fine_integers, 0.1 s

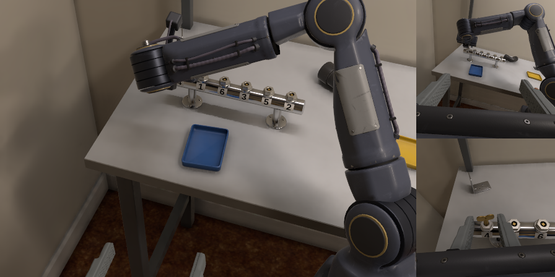R 519 -483 114, 8 -80 -60, -100 -9 -1, 36. L 361 47 255, 9 -98 -18, -98 -12 13, 110. Camera 185 394 894, 20 -65 -73, -95 -31 2
51897,-48322,11400,17546,-15995,8838,3599,36052,4685,25467,14785,-11794,10921,11000

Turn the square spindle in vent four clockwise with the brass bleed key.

51930,-48616,11714,20448,-15786,6330,3599,36008,4654,25499,14782,-11805,10936,11000
